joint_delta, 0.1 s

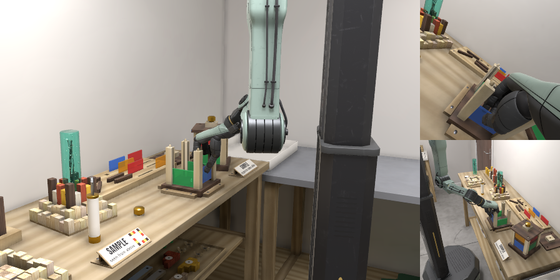R joints 80 -11 109 41 -78 -66, 287 -318 61, 14 -3 -99, 95 -27 15, 1, tips 20 46 149, 31 65 150, 8 66 149, -13 52 68. Torso joints 834. Base. Camera -4 1083 467, 19 -96 -21, -98 -19 1

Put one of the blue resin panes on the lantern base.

R499498489500514496499t502518493i498491496m499492496r500499500 B500500500
